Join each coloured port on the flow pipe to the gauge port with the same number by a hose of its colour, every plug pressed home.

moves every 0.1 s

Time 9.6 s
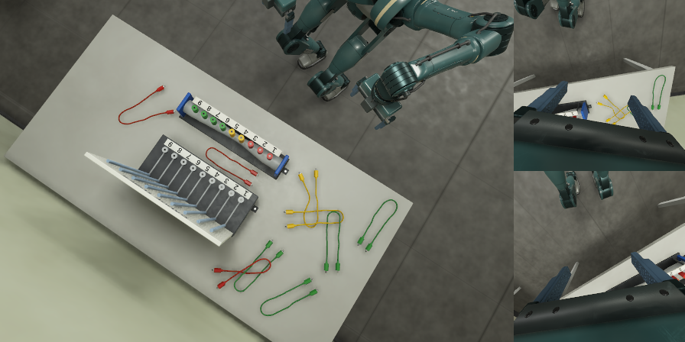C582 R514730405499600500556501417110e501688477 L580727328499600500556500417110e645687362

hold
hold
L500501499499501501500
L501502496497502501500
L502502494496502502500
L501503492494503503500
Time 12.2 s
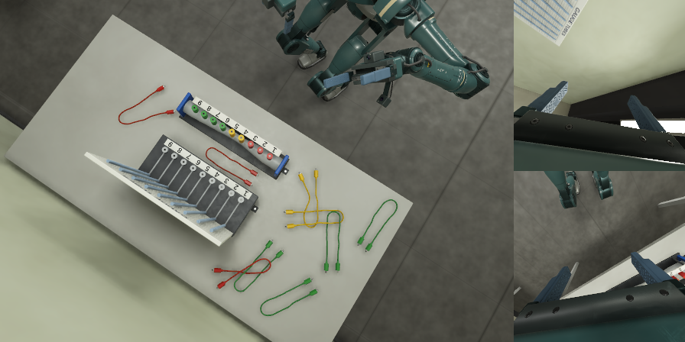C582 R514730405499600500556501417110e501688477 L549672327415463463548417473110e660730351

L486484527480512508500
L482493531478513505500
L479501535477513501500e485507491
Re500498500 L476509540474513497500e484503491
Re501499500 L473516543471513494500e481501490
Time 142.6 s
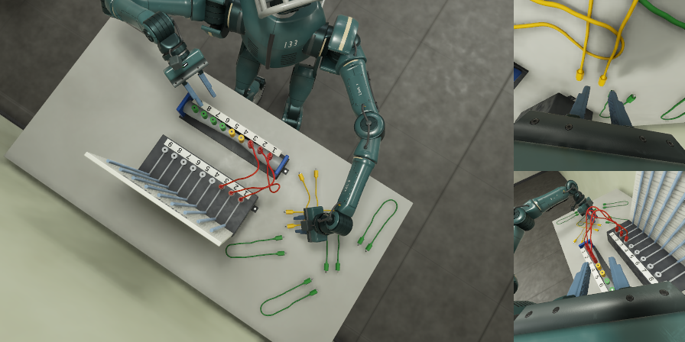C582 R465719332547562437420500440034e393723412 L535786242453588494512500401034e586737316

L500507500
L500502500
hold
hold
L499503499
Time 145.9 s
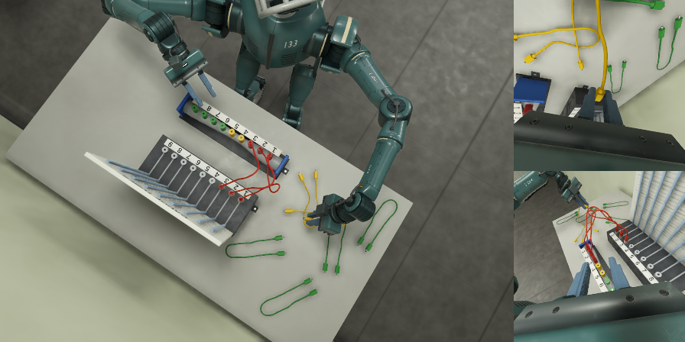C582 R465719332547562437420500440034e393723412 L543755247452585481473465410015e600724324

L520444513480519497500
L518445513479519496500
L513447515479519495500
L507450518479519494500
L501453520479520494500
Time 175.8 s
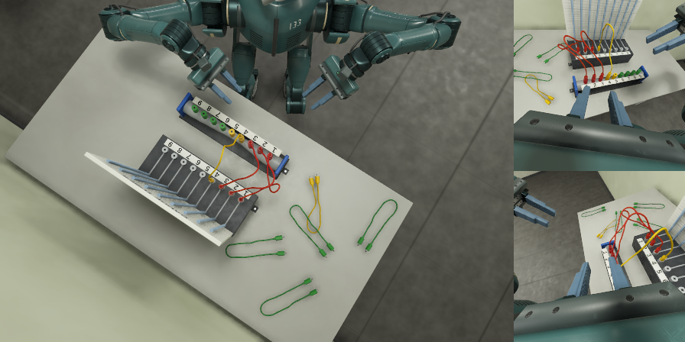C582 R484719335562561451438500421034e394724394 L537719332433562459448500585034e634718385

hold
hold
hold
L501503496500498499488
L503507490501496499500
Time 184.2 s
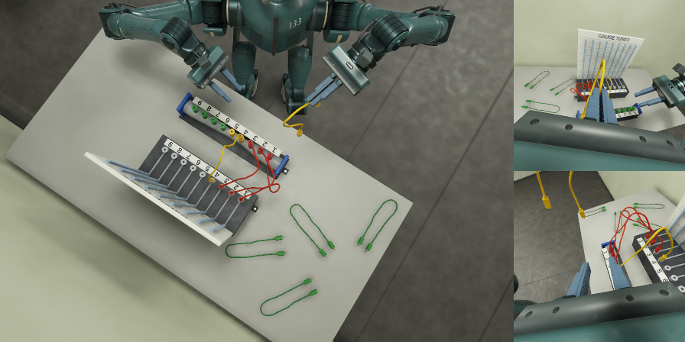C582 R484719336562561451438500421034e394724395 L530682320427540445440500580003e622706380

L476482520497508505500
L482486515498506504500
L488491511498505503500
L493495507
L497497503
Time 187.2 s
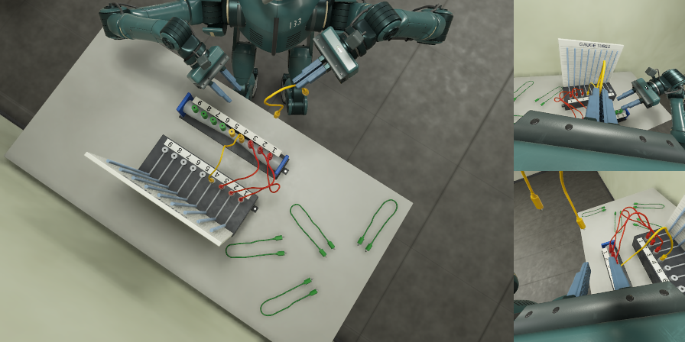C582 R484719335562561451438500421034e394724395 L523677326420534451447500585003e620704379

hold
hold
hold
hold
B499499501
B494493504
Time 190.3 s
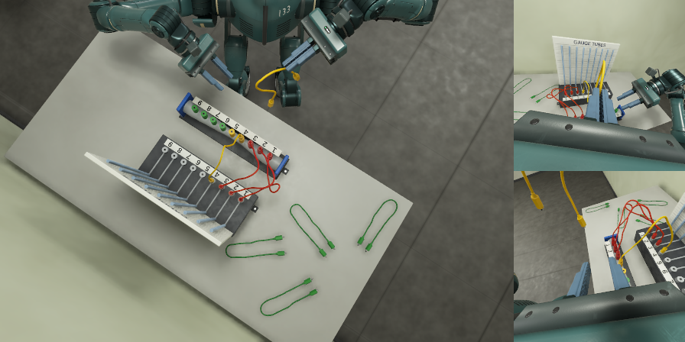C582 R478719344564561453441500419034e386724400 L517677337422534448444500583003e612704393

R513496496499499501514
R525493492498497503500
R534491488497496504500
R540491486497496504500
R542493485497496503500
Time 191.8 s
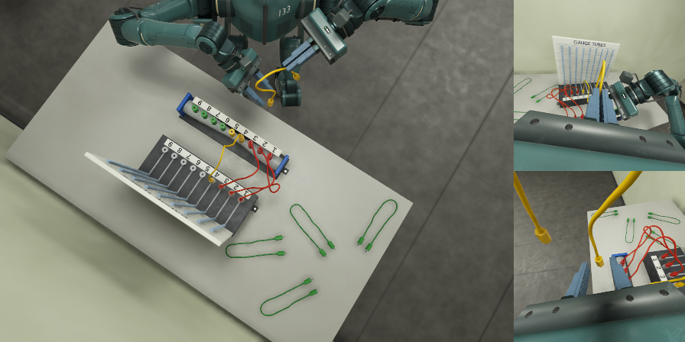C582 R507717333562564455449490415034e408712383 L517677337422534448444500583003e612704394

hold
hold
hold
R502502499
R504505497501500501500
R507508495
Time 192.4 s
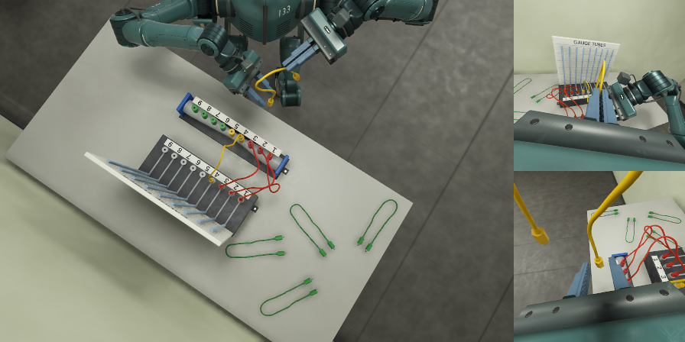C582 R508718332562565456449491415034e409712382 L517677337422534448444500583003e612704394

R509510494501500501500
R507508495
R504505497
R502502499
hold
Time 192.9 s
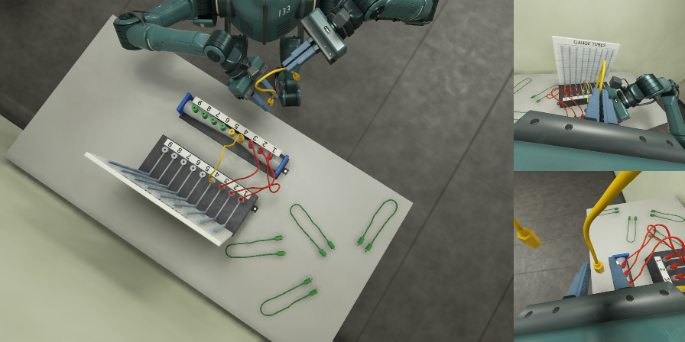C582 R510721330561566456449491415034e412712380 L517677337422534448444500583003e612704394

hold
R500500500500500500466
hold
hold
hold
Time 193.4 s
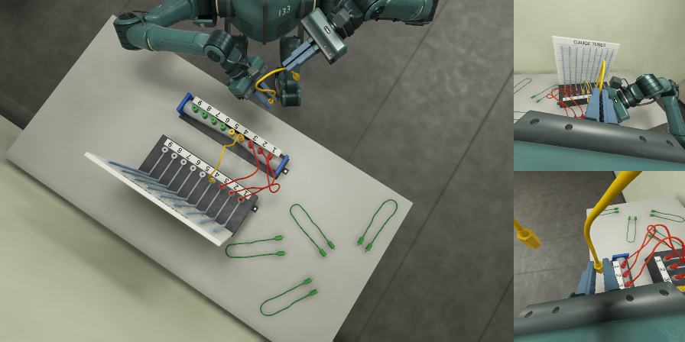C582 R510721330561566456449491415014e412712380 L517677337422534448444500583003e612704394

hold
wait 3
R498499501 L502500500499501501500
R495498501501501499500 L505501500499503503500
R491495501 L509502500499505505500
R487491501501501499500 L511504500498507507500
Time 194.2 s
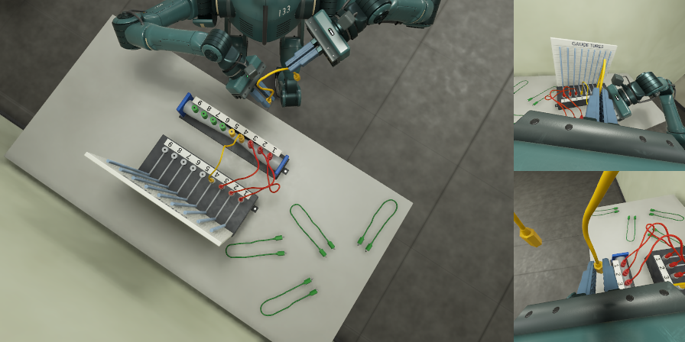C582 R508720330561566456448492415013e410713381 L519677337419531450448499585003e615708393

R481486501501501498500 L514507500497510510500
R479482502 L516509500496511511500
R478475503501501498500 L515511499496511512500
R479470504501501498500 L513513500496511512500
R480465504501501498500 L511515500496511511500
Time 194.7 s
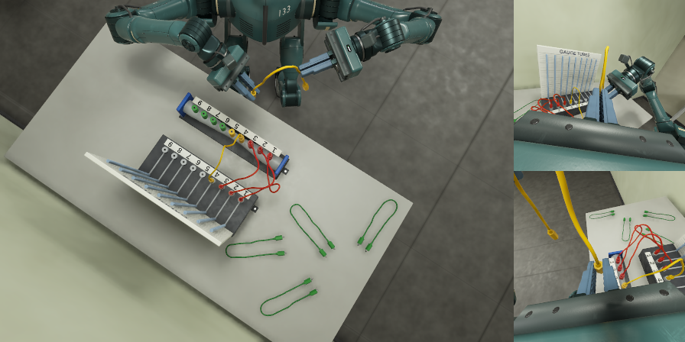C582 R497709332563564456446495416013e405712385 L527682337406509466466496594003e624725391

R483462504501501498500 L508516500496510510500
R486460505 L504518501497510510500
R488459505500501499500 L500519501497509509500
R492459504500501498500e513481507 L497518500497508508500
R497461504 L494517501497507507500
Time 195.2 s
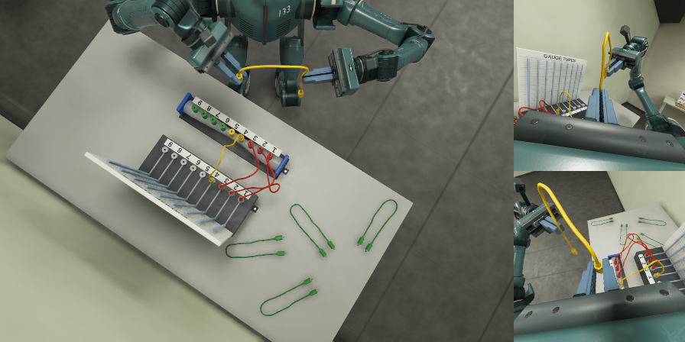C582 R490687335565563456445498416013e409705388 L529692337402491483483497599003e627741388

R501463504501501499500 L490516501498506506500
R504468503 L487514501498506506500
R508473503500501499500 L484512500498505504500
R511480502 L484510500499503503500
R511486501 L485506501500502502500
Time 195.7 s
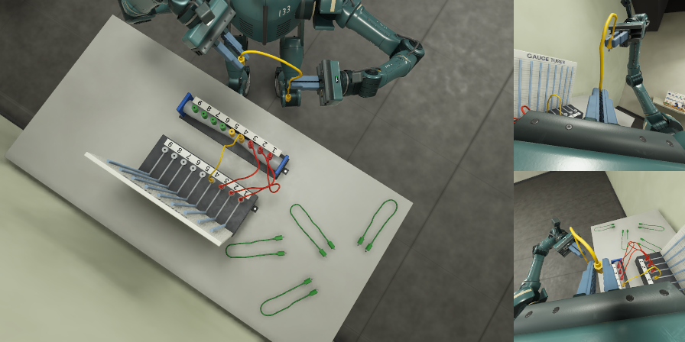C582 R493671337565562456444500417013e421696390 L521699337402481493493500600003e624750382

R510490501500500499500 L487504501500501501500
R508494501 L490503500
R505497500 L494502500500500501500
hold
hold
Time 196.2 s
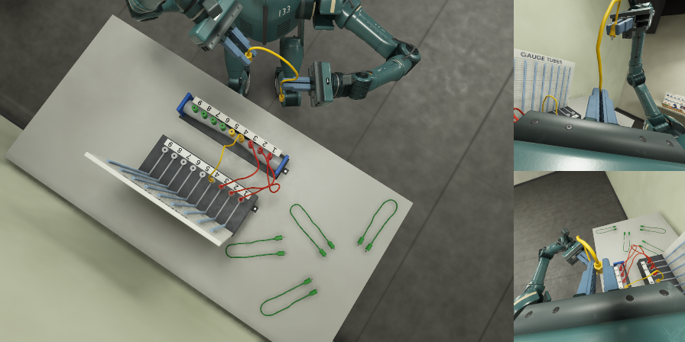C582 R496668337565562456444500417013e425694390 L517701337402479494494499600003e622752380

R500499500
hold
hold
hold
L500500500500500500540
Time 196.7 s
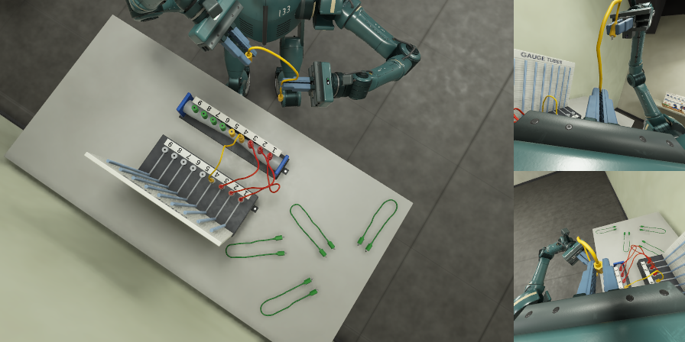C582 R496667337565562456444500417013e426693390 L517701337402479494494499600003e622752380

L500500500500500500540
L500500500500500500534
hold
hold
hold
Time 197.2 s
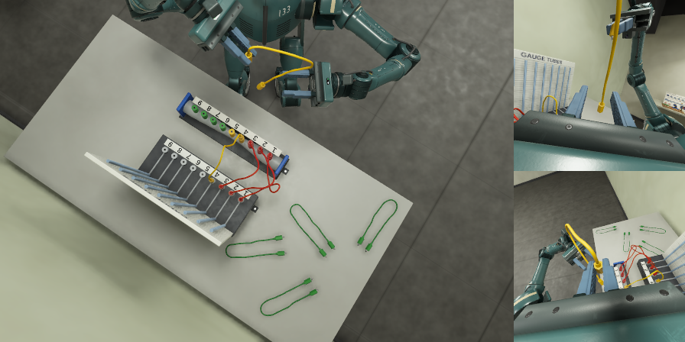C582 R496667337565562456444500417013e426693390 L517701337402479494494499600045e622752380

hold
hold
hold
hold
hold
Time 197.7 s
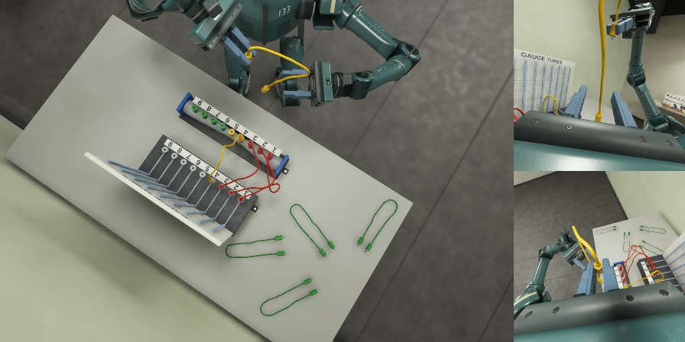C582 R496667337565562456444500417013e426693390 L517701337402479494494499600045e622752380

L503500500
L507500501
L513500501e507500507
L517501501500500499500e508498511
L519504501501499496500
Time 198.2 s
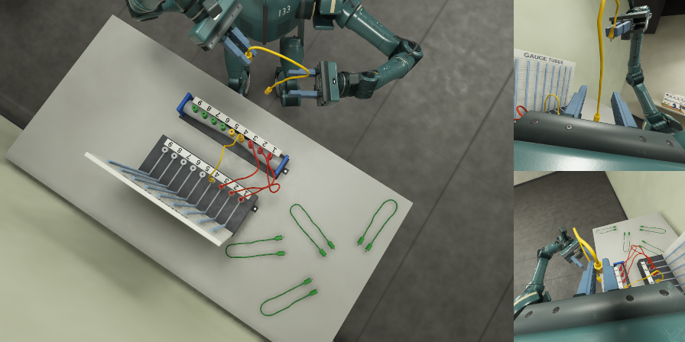C582 R496667337565562456444500417013e425693390 L522701337402479494494499600045e624752383

L516507502502497493500
L510511503503495488500
L504515504504493483500
L499518504505491481500
L498520504506490479500
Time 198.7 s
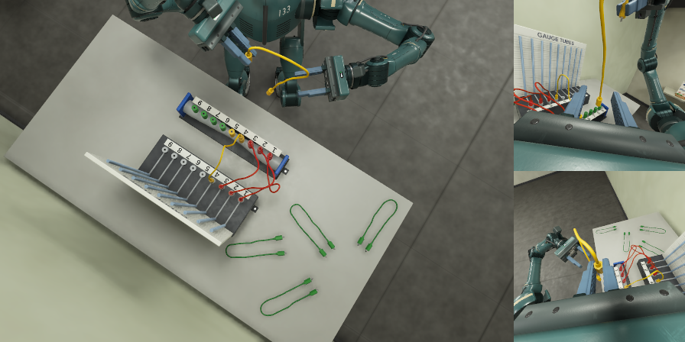C582 R496667337565562456444500417013e425693390 L527708339402505482482496598045e630743391

L498521504507489478500
L498521503507489478500
L498521504506490478500
L499520504506490479500
L500517504506491481500
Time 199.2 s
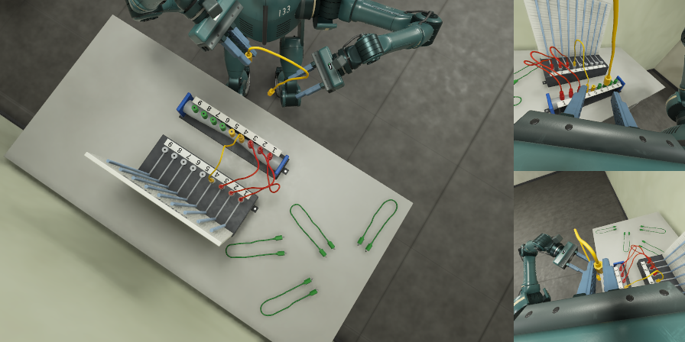C582 R496668337565562456444500417013e425693390 L526719341417545467461496592045e628730394

L500514503505492484500
L500510502503494489500e493484500
L500506502502497493500
hold
R500500500 L500501500500499499500
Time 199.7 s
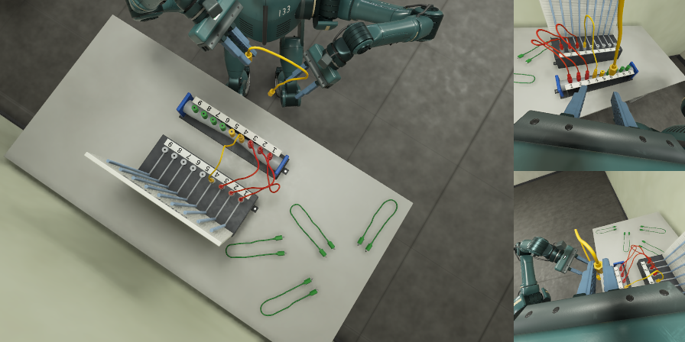C582 R496667337565562456444500417013e425693390 L526724342431562463453500588045e625722393

hold
hold
L498498501501498502500
L496495503501496503503
L494492505502491506500
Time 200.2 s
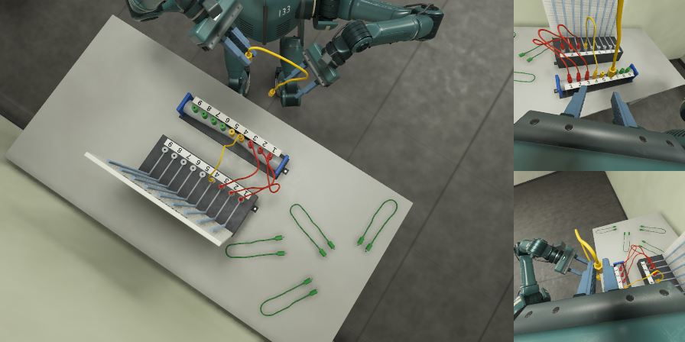C582 R496668337565562456444500417013e425693390 L525723343431560460449498586046e625722394

L491489505503487509500
L487489504504486510500
L484491503503486509500
L485497498502488507500
L486501496502492505500
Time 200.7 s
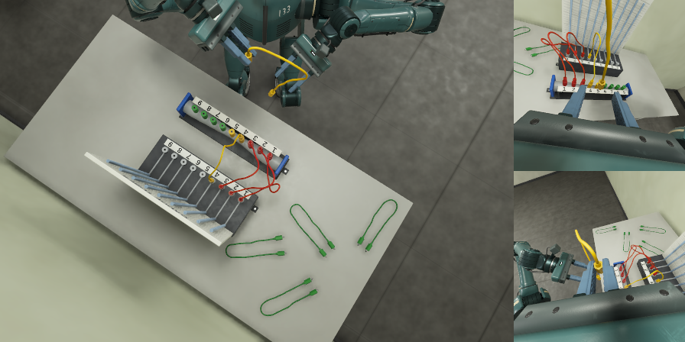C582 R496668337565562456444500417013e425693390 L518718344433552447431484571048e622716395

L489504494
L493504495
L497503497
hold
hold
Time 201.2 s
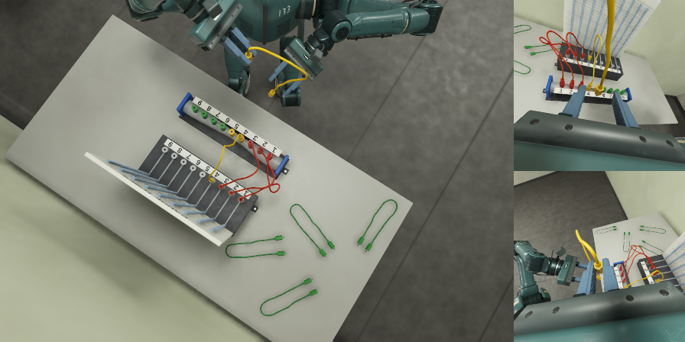C582 R496668337565562456444500417013e425693390 L515720342434551446430482569048e620715393

L500500500500500500486
hold
hold
hold
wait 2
L497502499
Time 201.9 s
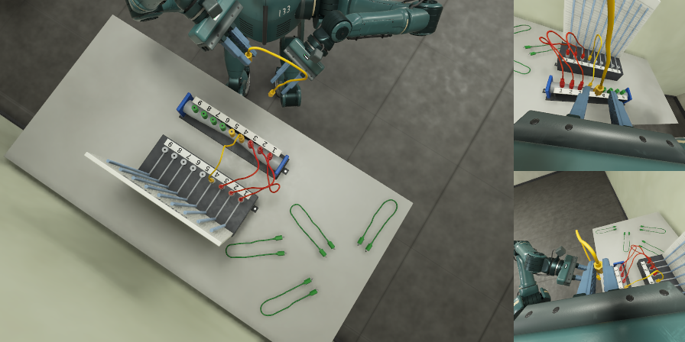C582 R496668337565562456444500417013e425693390 L515720342434551446430482569034e620715393

L495505497500500499500
L492508494e493494496
L490509492
L491507493501500500500
L494505495
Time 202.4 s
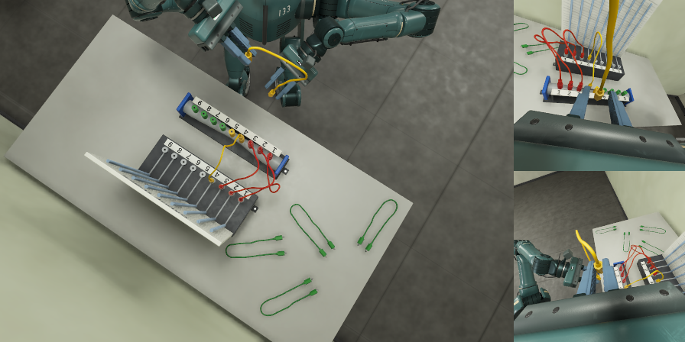C582 R496668337565562456444500417013e425693390 L510724339434552446430482569034e617713390

hold
hold
L500500500
L500500500500500500466
hold
hold
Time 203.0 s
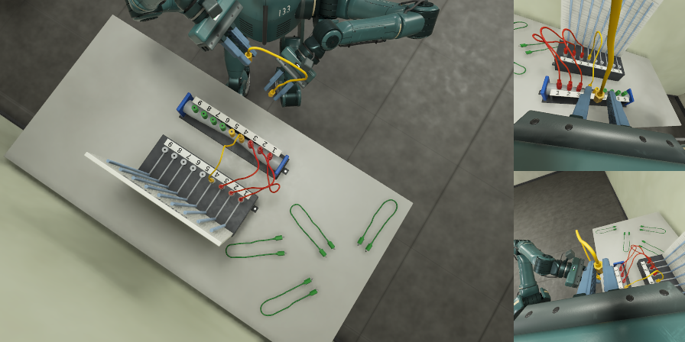C582 R496668337565562456444500417013e425693390 L510724339434552446430482569024e616713389

hold
hold
hold
hold
hold
R496504498 L499502500
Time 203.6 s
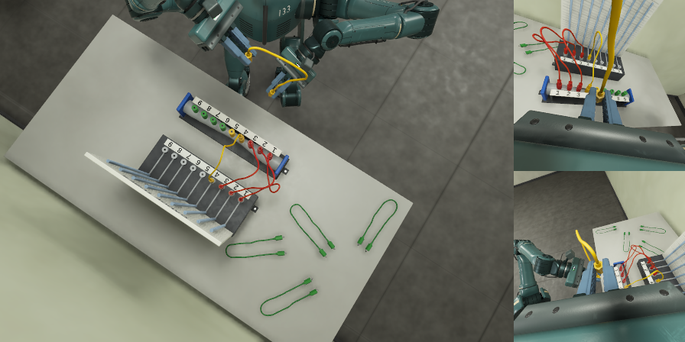C582 R496668337565562456444500417013e425693390 L510724339434552446430482569013e616713389

R491509495 L498504499499500499500
R483517490 L496507498499501498500
R475525486 L494509498500502498500
R468533481 L492513498500502498500
R462539478 L490516497499503498500
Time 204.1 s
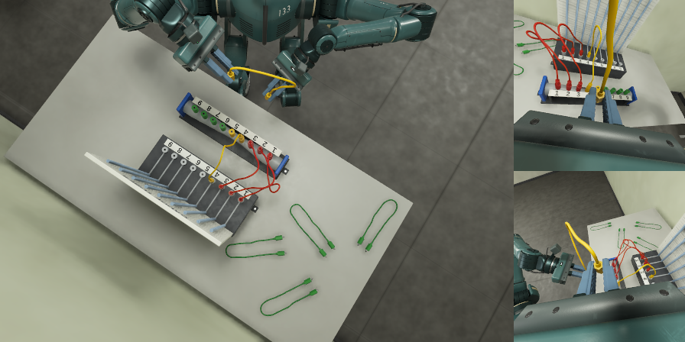C582 R484681329565562456444500417013e414702388 L507729338434554447431485571013e614713387

R458543476 L489518497499503497500
R459543476 L490517496499503497500
R459543476500501500500e472529505 L489517497499503497500
R460544476 L489518497499503497500
R464546476 L489518497498503497500
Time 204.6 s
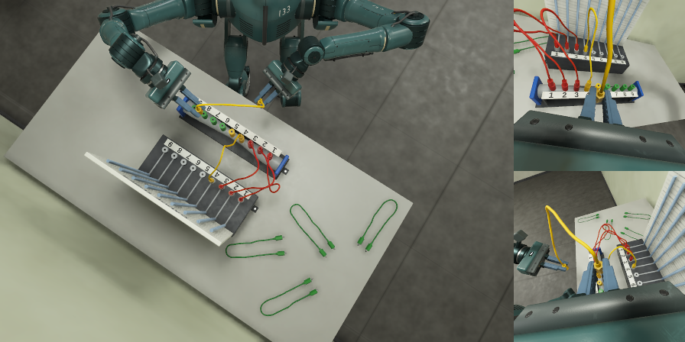C582 R461705316565561456444500417013e397719389 L501739336435557450434491575013e610714382

R469550476 L490518496499503497500e491499492
R477553477 L490519496499503497500
R482556478 L490519497499503497500
R486560477 L489520497499503497500
R490560478 L489520496499502498500
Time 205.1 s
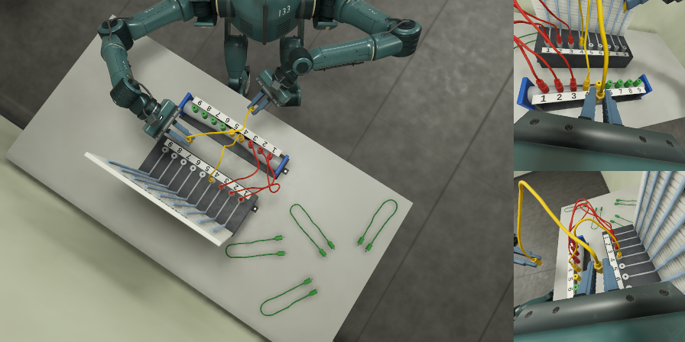C582 R450736304565562456444500417013e389735389 L495750334435559452438496579013e604715377

R492559479e495520501 L490520497499502498500
R492557480500501501500e497519500 L490521497500502498500
R492550483e499518498 L490521497500502498500
R494540485 L490520497499502499500
R496525490 L492516497499502499500
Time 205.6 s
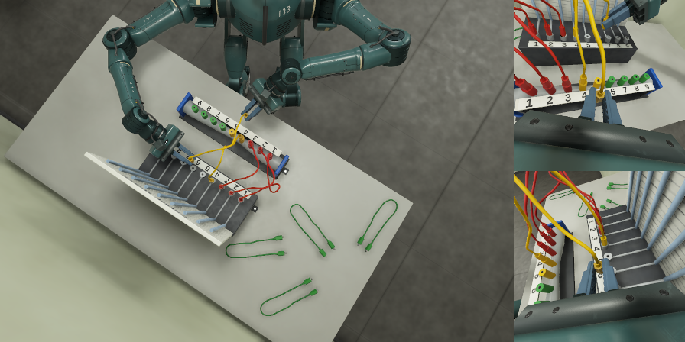C582 R447762294565562456443500418013e388745388 L489761332435561454441499581013e598718371

R498515495 L494513498e492501495
R499507498 L496508499e495499497
R499504499 L498504499500500499500e497500498
L499502499
R500501500 L499501500
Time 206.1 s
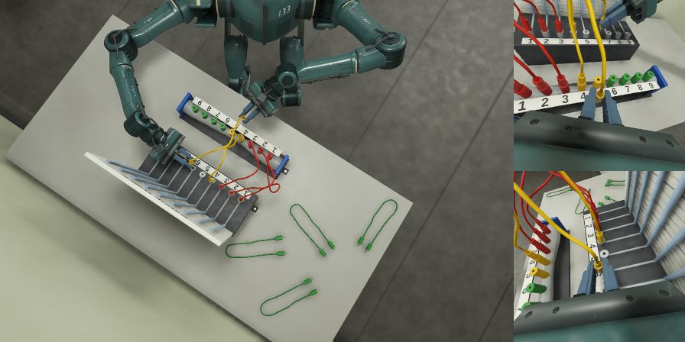C582 R446765293565562456443500418013e388747388 L488764331436562455442499581013e596719370

hold
hold
hold
R502500498 L498501498
R504500496 L494501495
R507501492499500499500 L488501490499501500500
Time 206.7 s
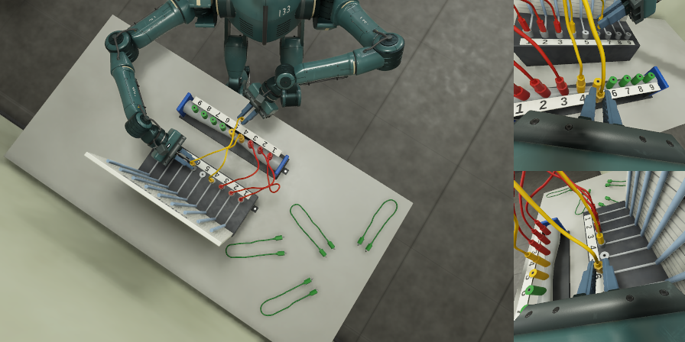C582 R447765292565562455443500418013e389747387 L486765330436562455442500581013e594719369

R510501488 L483501486
R512501486 L481503485
R513502486 L483503486
R510503489 L487504490
R507504492 L492505494
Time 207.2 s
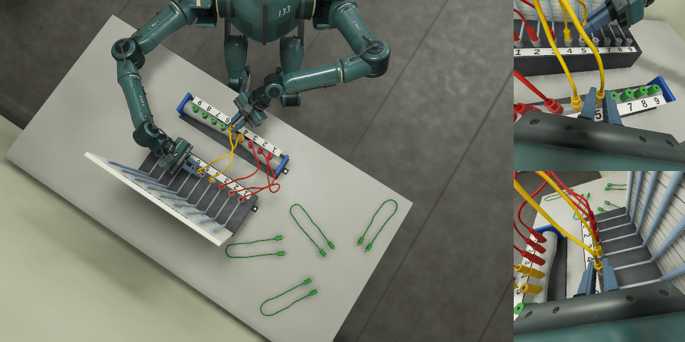C582 R453767285565561455443500418013e394747380 L477766323436562455443500582013e585721364

R504505496 L497507497
R501506499 L500508499e498501499
R500507500 L500509500
R500509500 L499512500500500499500
R500512499 L500516500
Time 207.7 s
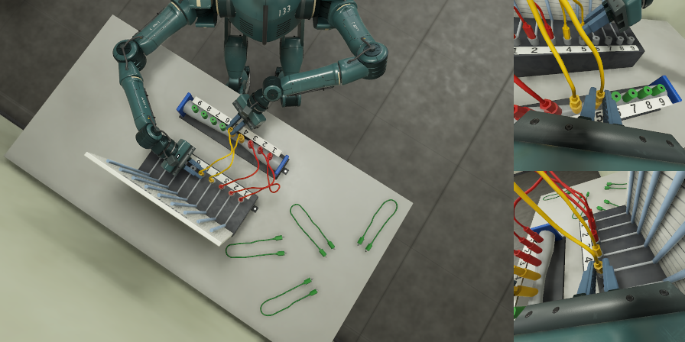C582 R454769285565560454443499418013e395749380 L476769322435561454443501582013e584722363

R500516499501500501500 L500520500502500498500
R500521499503500502500 L500522500
R501524499 L500520500503500497500
R501526499504500503500 L500521500
R501527499
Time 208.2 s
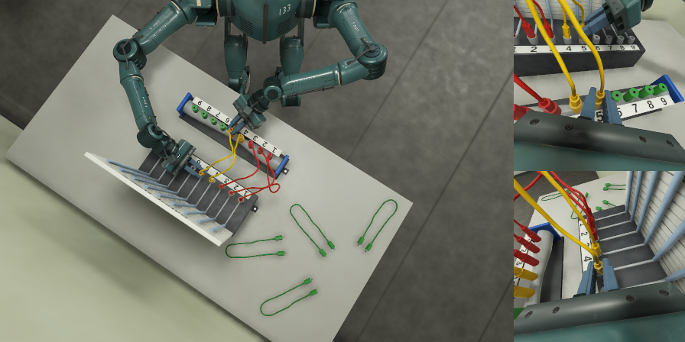C582 R454771285565560453442498418013e395750380 L476770322435560453442501582013e584724362

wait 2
R501525499 L500523500
R501527499 L500525499504500496500
hold
R501526499 L500524499
R501520499 L500518499504500497500
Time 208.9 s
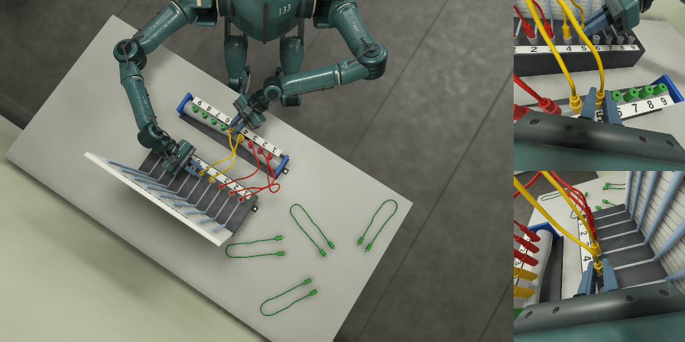C582 R454771285565560453442498418013e395750380 L476770322435560453442501582013e584724362

R501513499504499502500 L500512499
R501506499503499501500 L500505499502500498500e498496501
R501499499501499500500 L501499499501500499500e499494502
R501498499 L501498499
hold
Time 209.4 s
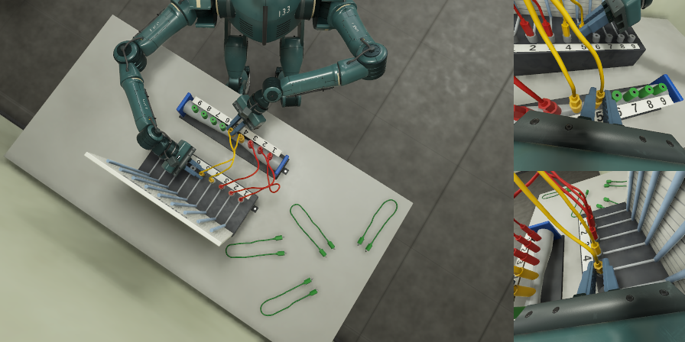C582 R454771284565561455443500418013e395750380 L476770322435562455443500582013e584723363

L501497499
hold
hold
hold
hold
hold
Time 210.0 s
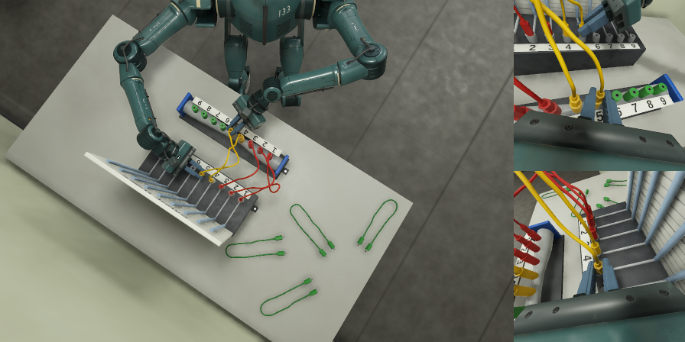C582 R454771284565561455443500418013e395749379 L476770322436562455443500582013e584722363

R500499499 L501505499
R500500499 L500513499500499499500
L500520500501499498500
R501501499 L500527500503500497500
L500529500
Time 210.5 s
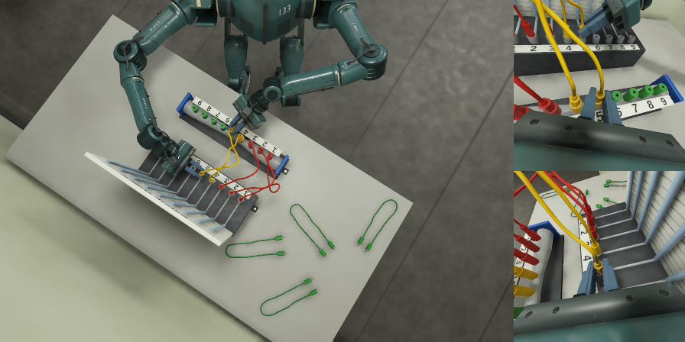C582 R454771285565561454443499418013e395749379 L476770322435561454443501582013e584723363

hold
hold
R501501499501500499514 L500515499502500497514e496501499
L501504499502499499500e498497501
R500501499 L500501499
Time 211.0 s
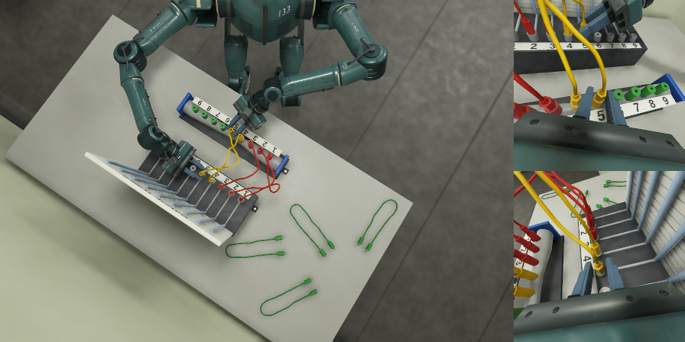C582 R454772284565561455443500418027e395750380 L477771322436561454442500581027e584723363

R499499500 L499497500500500500500
R498498501 L501497501
R497496502 L503496502
R495493504 L504492503
R492488505 L506488505
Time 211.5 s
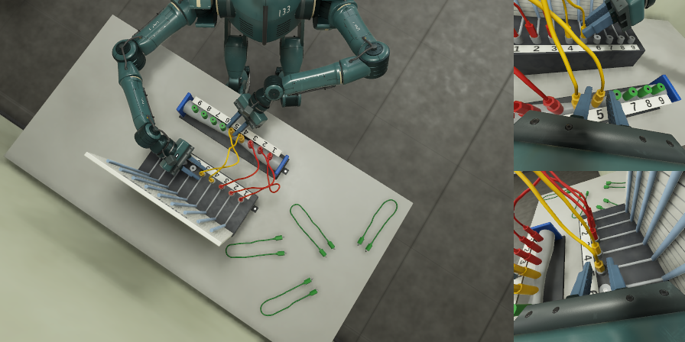C582 R452769286565561455443500418027e394749380 L478768323436561454442500582027e585722364

R490480507 L510481507
R488471509500500500507 L513474508500500500507
R485462510 L514465510e515483515
R485456511 L515459511e516482517
R490453516 L519454511e519485518
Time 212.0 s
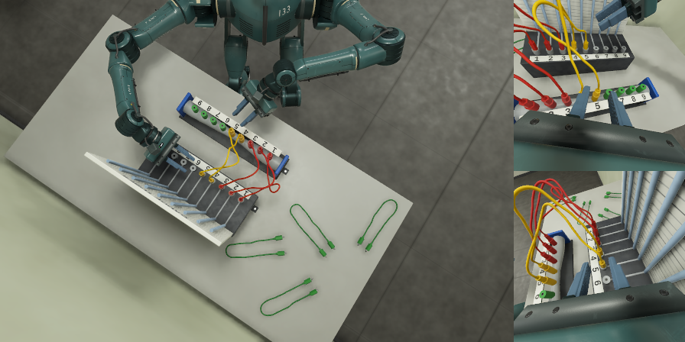C582 R445749291565561455443500418034e392742384 L486750328436561454442500582034e593714370

R497454521 L524453511e522489519
R506461528 L530458512500501500500e526495520
R515467534 L537463513e531500521
R525474541 L545469514e536506524
R533479546500500500500 L550474514501501500500e537511526
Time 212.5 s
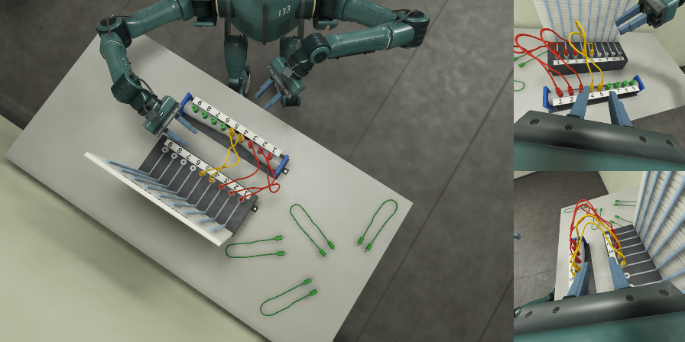C582 R453731309565561454442500418034e388735391 L506729335435561455443500582034e609713382

R536483548500501500500 L551479513e535514526
R537483549 L551480513500501500500e532515526
R536483549501500500500 L544484512500501499500e525514522
R534484546 L534488508e517511517
R529487540501500500500 L523491505501501500500e511507512
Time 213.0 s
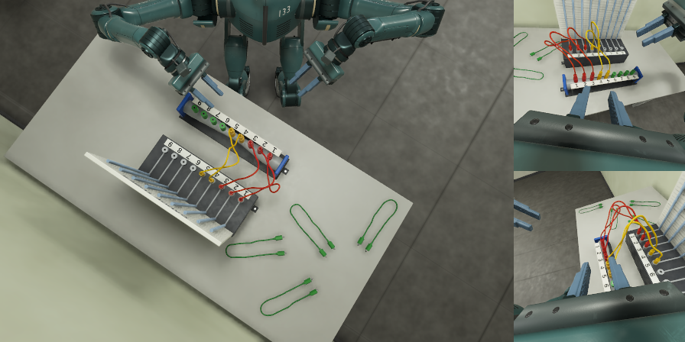C582 R472722335564561453441500419034e386729398 L529720341434561456445500583034e624720395

R523490532 L514494503
R516493522 L507498501
R510496513
R505498506500500500500
Re501495502
